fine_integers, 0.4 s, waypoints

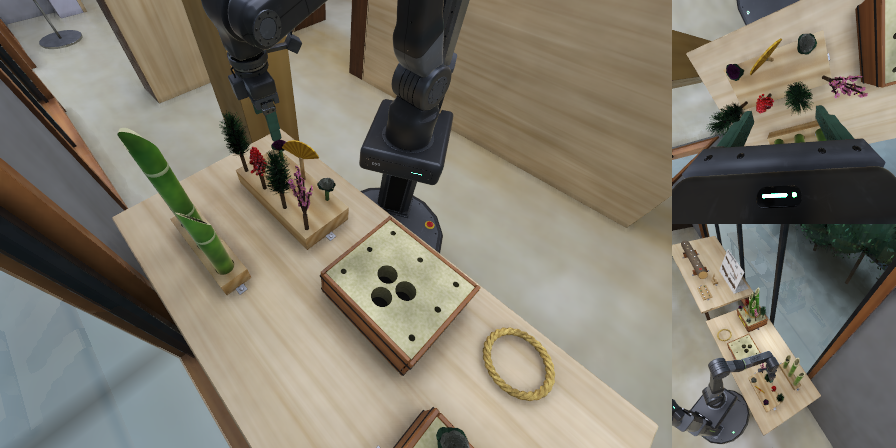R 395 -290 328, -9 1 -100, 67 74 -5, 90. Camera 880 38 736, -55 -19 -82, -33 95 0
39529,-28959,32841,-11049,-28511,325,9000

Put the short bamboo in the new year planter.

41422,-28707,32692,-6089,-29766,921,9000
